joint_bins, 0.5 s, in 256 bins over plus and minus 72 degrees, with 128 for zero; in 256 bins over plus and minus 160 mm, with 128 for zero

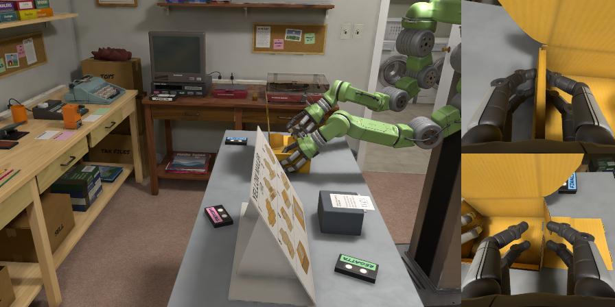R joints -22 -28 74 63 6 -74 136, 605 -52 967, 75 4 -66, -2 -100 -8, 29, tips 19 -23 147, 18 22 147, -18 22 146, -18 -22 146. L joints -3 -10 55 58 21 -63 107, 682 147 913, 75 -10 -66, -8 -99 7, 3, tips 18 11 144, 18 -8 144, -18 -10 144, -18 8 144. Torso joints 720. Base. Camera 961 1432 1522, -6 -91 -40, -100 6 1

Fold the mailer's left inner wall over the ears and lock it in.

133 145 138 107 150 96 135 90 128 126 128 128 130 128 128 130 128 128 126 128 122 127 133 131 115 116 134 0 128 128 128 128 128 128 128 128 128 128 128 128 128 128 128 128
